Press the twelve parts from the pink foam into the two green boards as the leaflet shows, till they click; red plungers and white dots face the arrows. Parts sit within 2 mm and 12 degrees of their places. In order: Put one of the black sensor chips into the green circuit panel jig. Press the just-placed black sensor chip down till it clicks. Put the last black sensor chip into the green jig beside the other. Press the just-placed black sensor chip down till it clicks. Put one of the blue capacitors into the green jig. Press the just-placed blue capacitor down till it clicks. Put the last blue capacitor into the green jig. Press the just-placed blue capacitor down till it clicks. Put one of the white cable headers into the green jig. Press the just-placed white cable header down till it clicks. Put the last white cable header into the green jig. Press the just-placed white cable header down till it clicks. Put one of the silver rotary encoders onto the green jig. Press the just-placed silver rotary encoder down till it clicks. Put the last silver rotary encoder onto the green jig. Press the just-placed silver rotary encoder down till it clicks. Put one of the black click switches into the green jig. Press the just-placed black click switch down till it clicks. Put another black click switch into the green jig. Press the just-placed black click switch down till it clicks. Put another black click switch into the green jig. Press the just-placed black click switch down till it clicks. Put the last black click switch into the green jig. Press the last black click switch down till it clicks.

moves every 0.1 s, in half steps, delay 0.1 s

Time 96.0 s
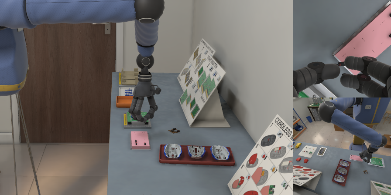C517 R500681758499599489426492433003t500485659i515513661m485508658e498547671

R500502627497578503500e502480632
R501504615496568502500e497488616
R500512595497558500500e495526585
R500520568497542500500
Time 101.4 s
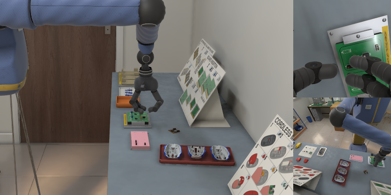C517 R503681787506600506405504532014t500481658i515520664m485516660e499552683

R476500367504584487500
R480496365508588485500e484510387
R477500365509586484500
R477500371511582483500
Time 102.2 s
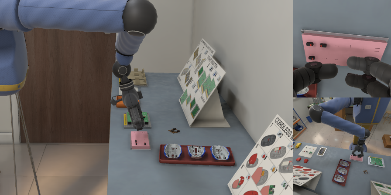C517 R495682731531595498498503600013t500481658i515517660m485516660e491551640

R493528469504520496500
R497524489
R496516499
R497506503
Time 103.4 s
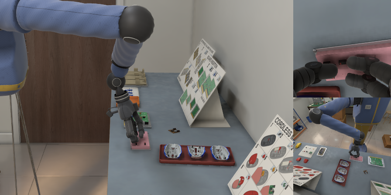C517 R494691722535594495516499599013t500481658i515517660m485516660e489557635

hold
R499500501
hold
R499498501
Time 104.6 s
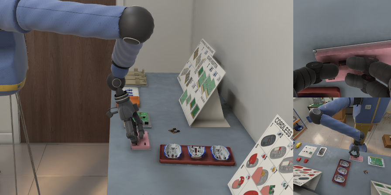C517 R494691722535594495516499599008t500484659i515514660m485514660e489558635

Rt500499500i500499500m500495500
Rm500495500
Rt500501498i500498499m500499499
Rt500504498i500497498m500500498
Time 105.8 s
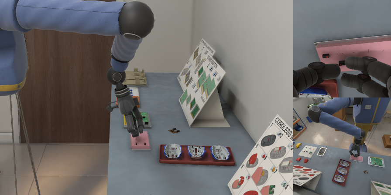C517 R494685725534594497511499599003t500486659i515513661m485509659e489554635

R509478603496446510500t500502499
R510488623498432511500e516502545
R510494640499420510500t500503499e520504559
R511496648502414507500i500496498m500499500e520510564
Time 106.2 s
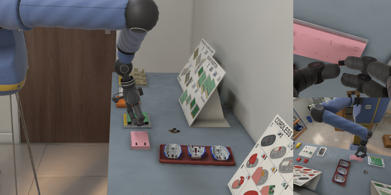C517 R496681748526596507466502594003t500485659i515513661m485509659e493551645

R511496651506414505500e517514562
R512496647509416502500t500504498i500495497e516514563
R512498641511418497500e513512563
R510504628513426495500e510516558
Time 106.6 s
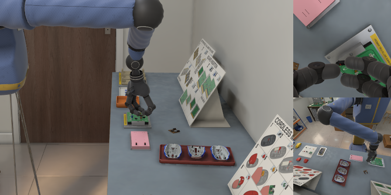C517 R499681781513597522417499555003t500486659i515513661m485508659e497551662

R506512609513440495500
R505514580513456495500
R502520548510472495500
R501518523506486497500
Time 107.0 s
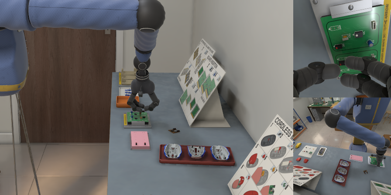C517 R500684802505594533401499517003t500486659i515513661m485508659e499555676

R498514509t500503498
R497510503t500502499i500496498
Rm500501500
hold
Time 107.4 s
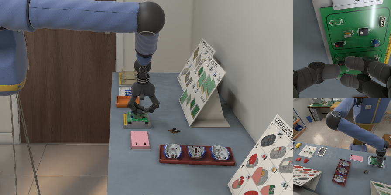C517 R500687804504594534401499513003t500486659i515513661m485508659e499558677

hold
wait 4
R500500500
R501502501
R499502501
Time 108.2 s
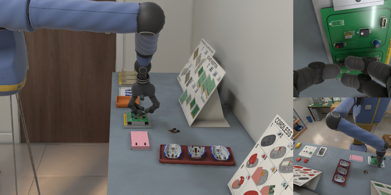C517 R500688804504594534401500513003t500486659i515513661m485509659e499558677

R499504501e500502503
R499504501e503502503
R499502501
R499502501
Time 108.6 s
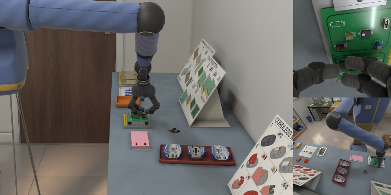C517 R501689804504594534401500513003t500486659i515513661m485509659e499559677

hold
hold
hold
Ri500495498m500499500
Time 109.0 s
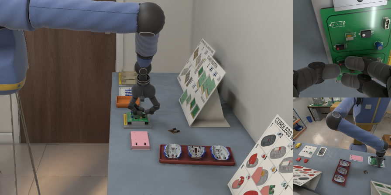C517 R501689804504594534401499513003t500486659i515513661m485509659e499559677

Rt500503499
Rt500503498i500494497
hold
Rt500503499i500496498
R497498500500498500500t500501500i500498500
R497498500500496500500t500499500i500501500m500501500
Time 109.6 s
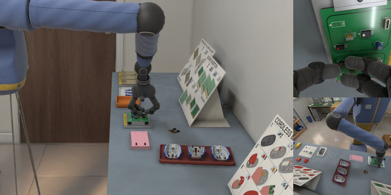C517 R501689804504594534401499513003t500486659i515514661m485508659e499559677

R497496503500500500500t500497500i500502500m500503500
R497492503500504500500t500496500i500504500m500504500
R500488503497502500500i500503500m500507501
R504488504493500499500i500502499
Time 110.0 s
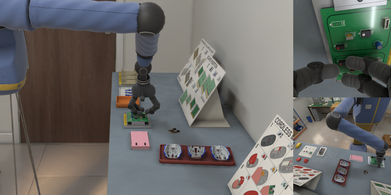C517 R501689804504594535401499513007t500483659i515515661m485511659e499559677

R510494509480500501500t500499499
R518500513470500503500i500500499m500502500
R518502513473502503500
R510504507480502501500
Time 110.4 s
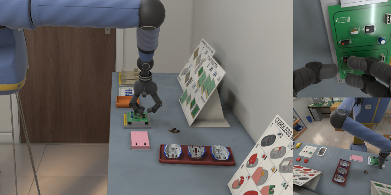C517 R503688805503597523401500513012t500482659i515517660m485516660e500554689

R503510503489500500500
R496516502
R494518503e502510515
R494520503i500502503
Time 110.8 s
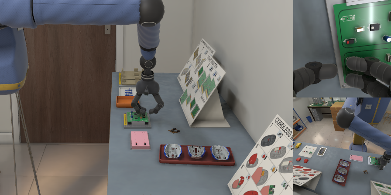C517 R504689806502599514401500514012t500482658i515515657m485516660e499553698

Ri500503505
R500514503i500504507
Ri500505508
Ri500506509
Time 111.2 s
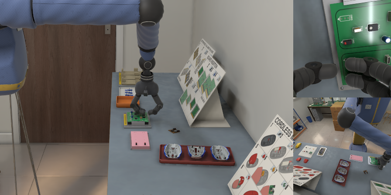C517 R504691806501599513401500514011t500482658i515513654m485516660e499553700

R502510504i500507510
R504500501i500508511
R507490501i500508511
R503478500i500508510
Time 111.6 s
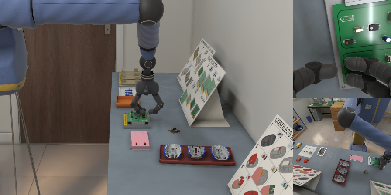C517 R504689806501599513401500514012t500481658i515516659m485516660e499553699

R497470494501496499500
R492468471499484499500i500503502
R487468440496468502500i500496495
R484474404495452506500i500495493e498456431
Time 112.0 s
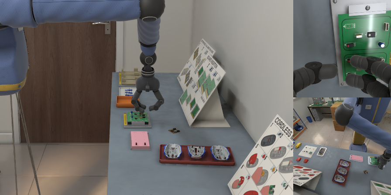C517 R504684801501599512400500505015t500481658i515522667m485516660e499548696

R480484376495438509500e495456420
R478492355495426512500i500498497e491456413
R476498343496420516500e486456409
R476500340498418517500e483458409
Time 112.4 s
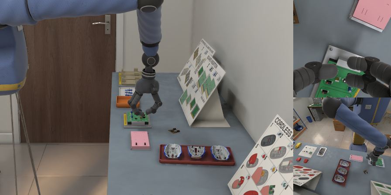C517 R500681772490599507410494457013t500481658i515517660m485516660e498538678

R475498344501420517500e481462417
R476500348504424520500e480468424
R478502352507426520500e479472432
R479510369508434518500e483508427
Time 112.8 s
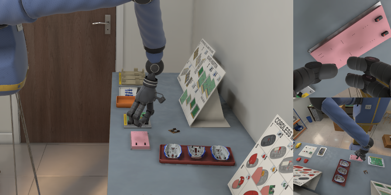C517 R495681738476597499451487414013t500481658i515517660m485516660e493529658

R483520392506446517500e488554424
R488528427503464511500e493572439
R494532459500480506500e497568459
R495526485500490503500e501552484
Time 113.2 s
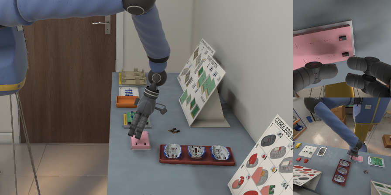C517 R492686717468595494485489402013t500481658i515517660m485517660e490535642

R497518497499496501500e503540494
R499508501e503526500
hold
hold
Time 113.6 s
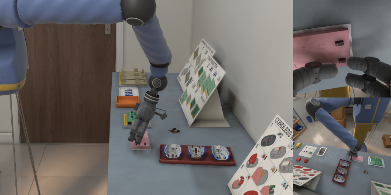C517 R491690716467594493488488401013t500481658i515517660m485517660e490544639

hold
hold
R499502501e500514494
R499508501500502500500e498528490
R499508501e498530490
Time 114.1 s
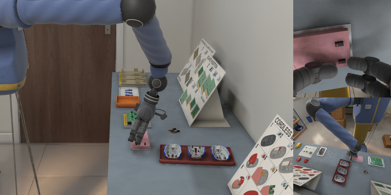C517 R491691716467594493488488401013t500481658i515517660m485517660e490545638

Re498526490
hold
hold
hold
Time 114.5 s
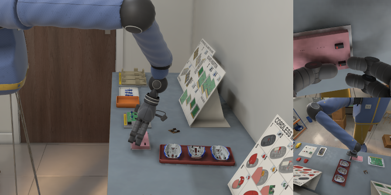C517 R491691716467594493487488402013t500481658i515517660m485517660e489549636

hold
R497498500
hold
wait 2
Rt500505500i500495500m500495500
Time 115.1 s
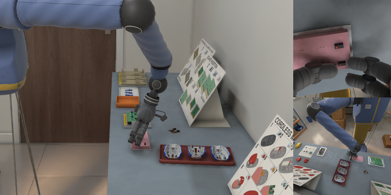C517 R491692716467594493487488402013t500481658i515517660m485517660e489549636

hold
Ri500495500m500495500
Rt500504500i500495500m500495500
Rt500499500i500500499m500495500
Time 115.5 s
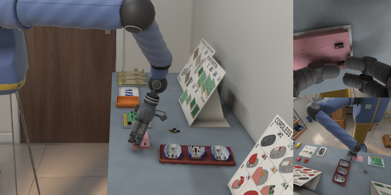C517 R491691716467594493487488402005t500485659i515513661m485512660e489549636

Rt500500499i500498499m500500499
Rt500502498i500497498m500500499
Rt500503498m500500499
R499494501
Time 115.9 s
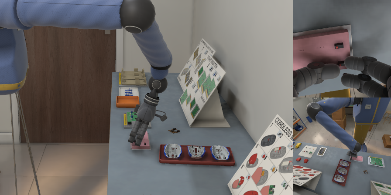C517 R491692716467594493487488402004t500485658i515513660m485509659e489549636

R499490501i500496498
R497480503t500503499
R497466503
R501460517499510499500m500499500
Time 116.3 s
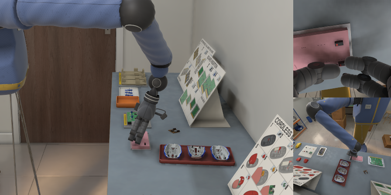C517 R491689716467594493487488402003t500485658i515513661m485509659e489548636

R503462538498522496500
R507470563498538493500
R509480587497554492500
R512488608498566490500
